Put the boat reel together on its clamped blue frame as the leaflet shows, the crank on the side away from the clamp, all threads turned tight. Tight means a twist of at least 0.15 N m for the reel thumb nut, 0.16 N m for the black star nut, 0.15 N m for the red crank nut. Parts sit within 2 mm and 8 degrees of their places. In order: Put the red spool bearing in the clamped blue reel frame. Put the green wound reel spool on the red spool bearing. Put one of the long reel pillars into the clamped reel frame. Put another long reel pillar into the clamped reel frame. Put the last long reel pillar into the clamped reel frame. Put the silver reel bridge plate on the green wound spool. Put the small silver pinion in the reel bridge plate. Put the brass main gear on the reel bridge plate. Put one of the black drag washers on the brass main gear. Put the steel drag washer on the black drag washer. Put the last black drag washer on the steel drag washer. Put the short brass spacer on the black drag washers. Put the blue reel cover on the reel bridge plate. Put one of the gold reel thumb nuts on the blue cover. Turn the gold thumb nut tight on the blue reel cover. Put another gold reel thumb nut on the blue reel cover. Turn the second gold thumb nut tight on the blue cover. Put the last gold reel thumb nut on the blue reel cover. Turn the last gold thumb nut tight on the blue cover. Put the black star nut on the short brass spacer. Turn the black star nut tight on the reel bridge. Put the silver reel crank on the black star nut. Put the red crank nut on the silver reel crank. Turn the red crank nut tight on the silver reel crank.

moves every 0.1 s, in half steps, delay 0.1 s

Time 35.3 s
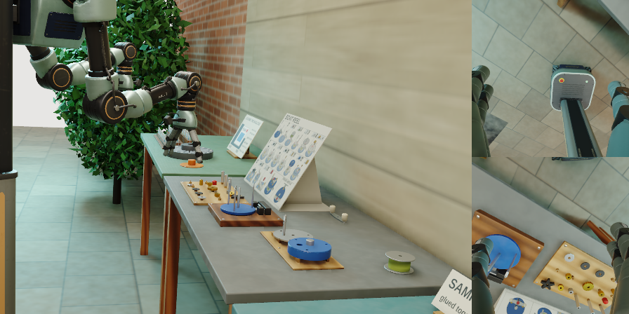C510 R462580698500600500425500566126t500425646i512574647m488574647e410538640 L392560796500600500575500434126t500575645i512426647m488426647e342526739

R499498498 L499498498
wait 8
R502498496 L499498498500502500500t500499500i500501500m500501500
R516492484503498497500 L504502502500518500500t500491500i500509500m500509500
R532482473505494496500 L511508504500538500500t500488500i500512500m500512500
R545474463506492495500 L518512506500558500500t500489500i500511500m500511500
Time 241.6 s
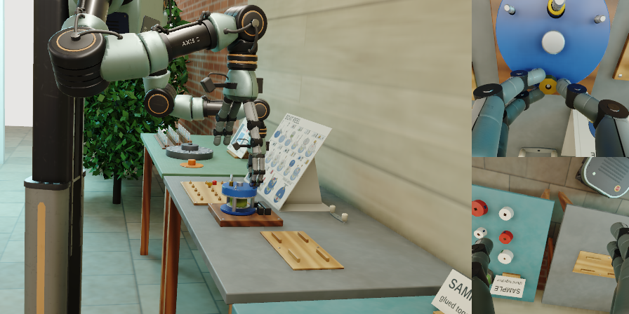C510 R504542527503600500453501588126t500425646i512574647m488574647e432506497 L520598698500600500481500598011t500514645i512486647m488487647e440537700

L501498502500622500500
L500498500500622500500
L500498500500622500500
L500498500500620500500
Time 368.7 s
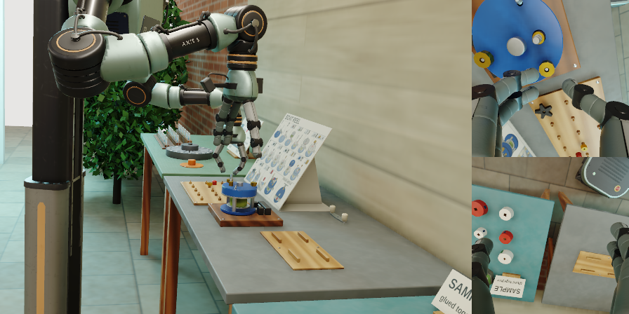C510 R504542527503600500453501588126t500425646i512574647m488574647e432506498 L499590707500600500401500517025t500522645i512479647m488479646e421531717

L473518605i500499500
L471530609
L472530611500498500500
L472530608
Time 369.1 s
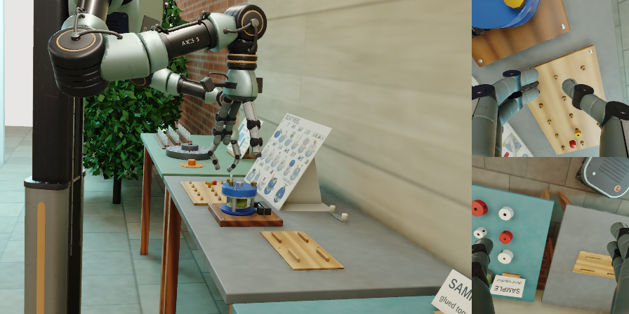C510 R504542527503600500453501588126t500425646i512574647m488574647e432506497 L494593729500600500401500517026t500522645i512479647m488479646e418515738

L472530608i500501500m500499500
L469530611m500500501
L471530609
L472532611
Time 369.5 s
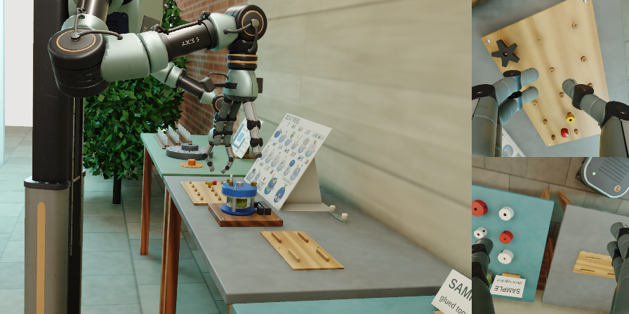C510 R504542527503600500453501588126t500425646i512574647m488574647e432506498 L488600751499600500401499516026t500522645i512479647m488479647e419504747

L471532609
L471530607502498499500
L473528600
L480522579
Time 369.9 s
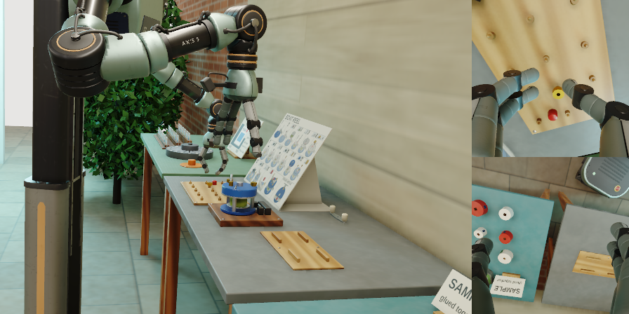C510 R504542527503600500453501588126t500425646i512574647m488574647e432506498 L483607774500600500401500515025t500522645i512480647m488479647e422503748

L485516557
L490506529
hold
L497498500
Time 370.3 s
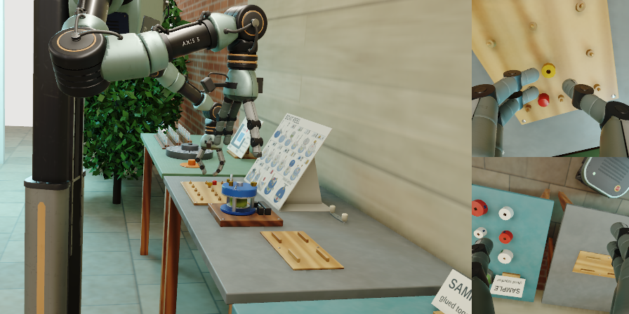C510 R504542527503600500453501588126t500425646i512574647m488574647e432506498 L481610784500600500401500515025t500522645i512480647m488479647e427507746

hold
hold
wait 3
L497498497
hold
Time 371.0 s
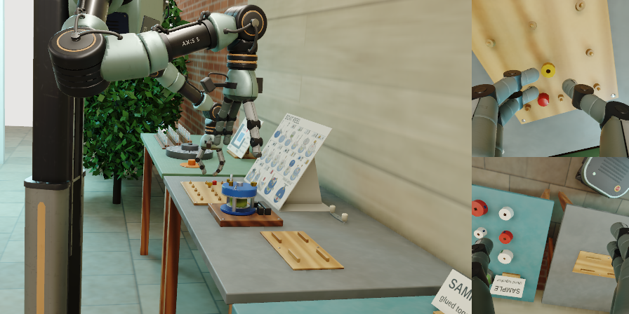C510 R504542527503600500453501588126t500425646i512574647m488574647e432506498 L481610784500600500401500515025t500522645i512480647m488479647e427507746

hold
hold
L500520500
L501542502
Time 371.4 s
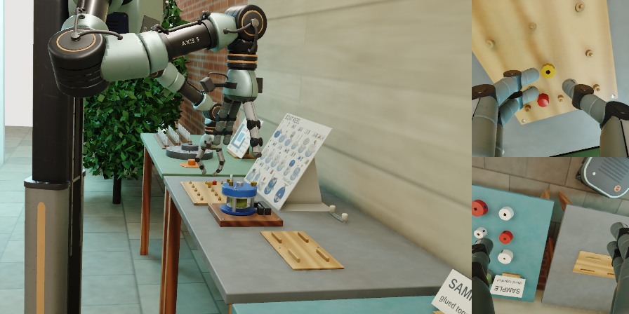C510 R504542527503600500453501588126t500425646i512574647m488574647e432506498 L480610784500600500401500515025t500522645i512480647m488479647e426507746

L502550499
L499542498
L497526497
hold
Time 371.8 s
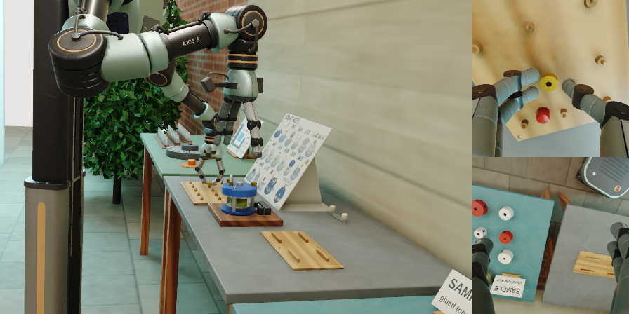C510 R504542527503600500453501588126t500425646i512574647m488574647e432506498 L481620784500600500401500515025t500522645i512480647m488479647e434514740

hold
hold
L498498501
hold
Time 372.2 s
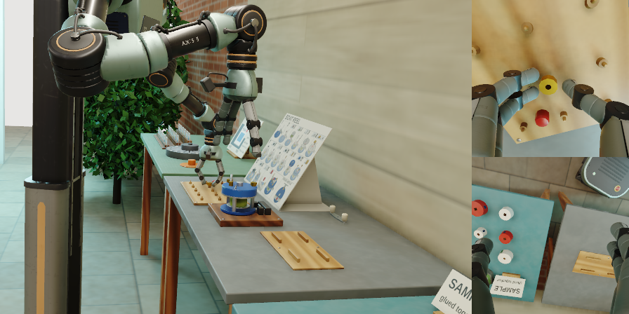C510 R503542527503600500453501588126t500425646i512574647m488574647e432506497 L481620784500600500401500515025t500522645i512480647m488479647e434514740

Lt500496500i500505500m500506499
hold
Lt500496500i500505500m500506500
Lt500496500i500505500m500505500
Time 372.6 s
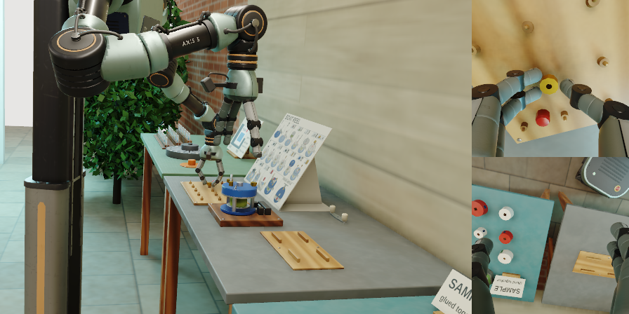C510 R504542527503600500453501588126t500425646i512574647m488574647e432506498 L481620784500600500401500515018t500519645i512483647m488484646e435515740

Lt500496500i500505500m500505500
Lt500496500i500505500m500505500
Lt500499499i500501499m500501499
Lt500496498i500503498m500503498
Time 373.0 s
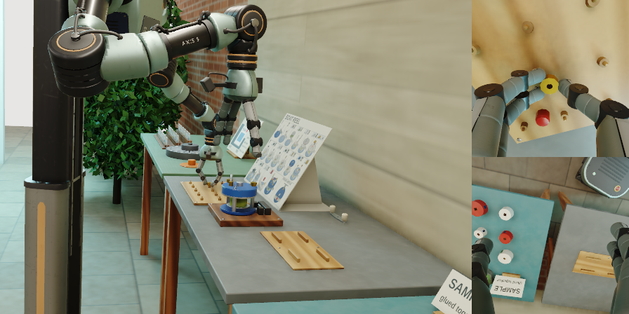C510 R504542527503600500453501588126t500425646i512574647m488574647e432506498 L481620784500600500401500515013t500517646i512487647m488487647e435514740

Lt500493497i500505497m500505497
Li500505498m500505498
Lt500494498
hold
hold
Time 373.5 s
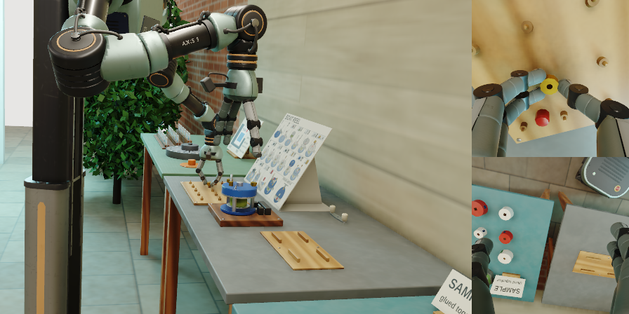C510 R504542527503600500453501588126t500425646i512574647m488574647e432506498 L481620784500600500401500515012t500516645i512487646m488487646e435515740

L499482498
L499466493500498500500
L506458464500486500500
L516458428499474498500
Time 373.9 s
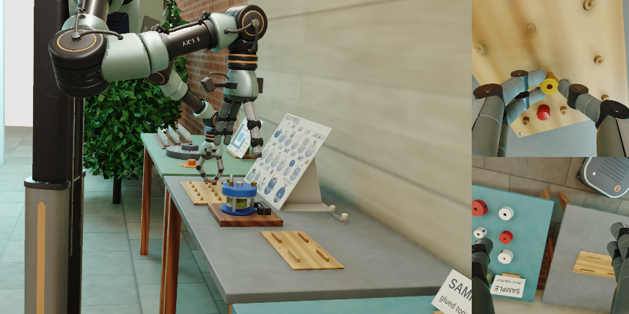C510 R504542527503600500453501588126t500425646i512574647m488574647e432506498 L481616783500600501401500514012t500516645i512487646m488487646e431513742

L523456398499464498500
L525454386500460500500
L527452385498458501500
L528454383497458500500
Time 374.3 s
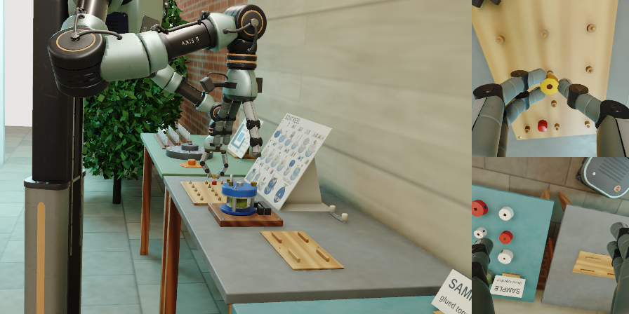C510 R503542527503600500453501588126t500425646i512574647m488574647e432506498 L486607763500600501401500489012t500516645i512487646m488487646e421507745

L527454385499456498500
L527454382499456498500
L525454386498458501500
L528454383498458501500
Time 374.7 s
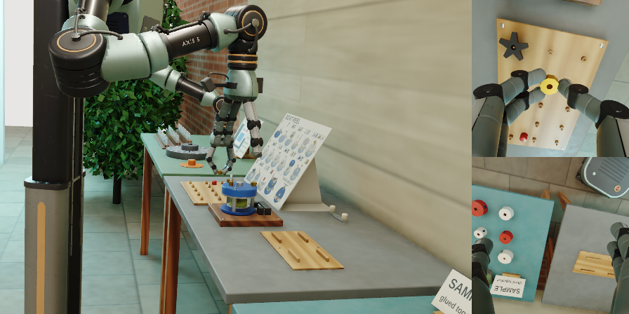C510 R504542527503600500453501588126t500425646i512574647m488574647e432506498 L492598738500600501409500459012t500516645i512487646m488487646e418509744

L528454386500458500500
L528454383499456498500
L527458382499456498500
L526466383500458500500
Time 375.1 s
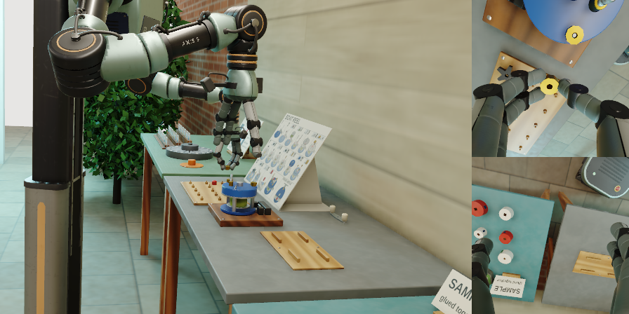C510 R504542527503600500453501588126t500425646i512574647m488574647e432506498 L498589715500600500425500433012t500516645i512487646m488487646e419522731

L527478382500458500500
L527492385498458501500
L522500404498464501500
L515500433500476500500
